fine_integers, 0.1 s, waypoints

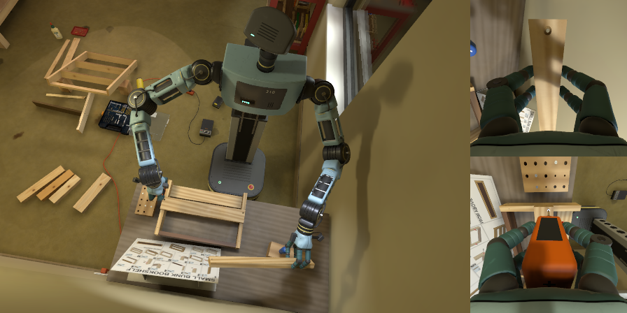R 483 -361 244, -1 0 -100, -100 1 1, 34, tips 20 -24 129, 19 26 130, -19 23 130, -19 -22 130. L 703 237 330, 79 -6 -61, 60 28 75, 30, tips 19 22 130, 19 -25 130, -19 -25 131, -19 22 130. Base. Camera 795 -77 1441, -41 2 -91, -13 99 8
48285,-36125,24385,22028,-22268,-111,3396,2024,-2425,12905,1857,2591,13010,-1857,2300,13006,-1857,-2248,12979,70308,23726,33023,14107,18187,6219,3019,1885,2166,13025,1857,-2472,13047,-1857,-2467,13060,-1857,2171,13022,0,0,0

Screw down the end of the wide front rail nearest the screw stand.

48217,-36297,23005,21884,-22392,-181,1975,1897,1620,10411,1857,-2957,8413,-1857,-2983,8414,-1857,2993,8497,70436,23542,33037,14144,18224,6195,1569,1795,-1772,10801,1857,3089,7870,-1857,3009,7775,-1857,-3063,8348,-1,-1,-10
